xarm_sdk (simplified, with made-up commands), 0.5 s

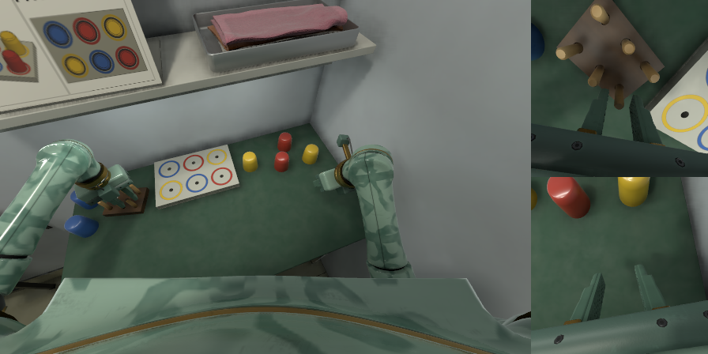R 420 -179 101, 39 15 -91, 35 -94 0, 40. L 373 428 66, 0 -1 -100, 63 -77 0, 29. Base. Head 0 58. Camera 119 0 606, 53 0 -85, 0 -100 0
right.set_servo_cartesian([420.0, -179.5, 100.8, -180.0, -24.6, 20.4])
right.set_gripper_position(312)
left.set_servo_cartesian([372.5, 428.0, 66.1, 179.8, 0.5, 39.3])
left.set_gripper_position(222)
base.move(0.0, 0.0, 0.0)
head.move(0.0, 58.0)

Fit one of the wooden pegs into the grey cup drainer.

right.set_servo_cartesian([419.9, -179.4, 100.8, -180.0, -24.6, 20.4])
left.set_servo_cartesian([371.9, 427.1, 41.1, 179.8, 0.3, 39.5])
base.move(0.0, -0.2, 0.0)
